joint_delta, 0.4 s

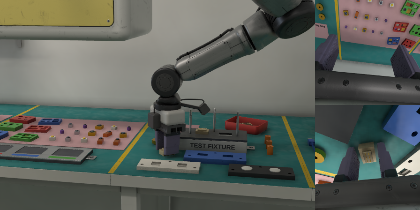R joints 72 32 -119 110 59 -61 -38, 378 -130 19, 0 0 -100, -79 -61 0, 35. L joints 81 34 -82 116 85 -96 80, 448 107 295, 0 0 -100, 0 100 0, 94. Torso joints 402. Base. Camera -658 -294 369, 96 18 -22, 18 -98 0

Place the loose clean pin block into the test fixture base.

R500500500500500500500465 B500500500
